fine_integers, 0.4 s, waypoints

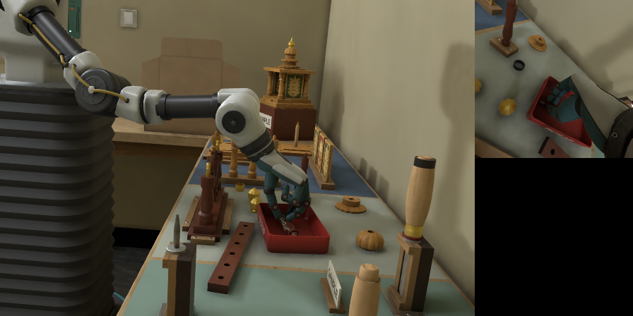R 648 -382 807, 1 0 -100, 99 11 1, 6, tips 14 37 123, 24 58 125, 6 58 125, -10 42 59, -22 41 53. Base. Camera 569 -1233 1117, -2 97 -23, 100 4 7
64809,-38199,80721,20949,23327,101,636,1435,3681,12320,2363,5794,12487,617,5840,12460,-981,4231,5892,-2179,4094,5301,0,0,0

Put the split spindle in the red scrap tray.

64748,-38082,80030,20885,23453,-43,1316,1430,3262,12316,2363,6194,12486,616,6247,12456,-984,4234,5905,-2104,4081,5223,-3,0,3
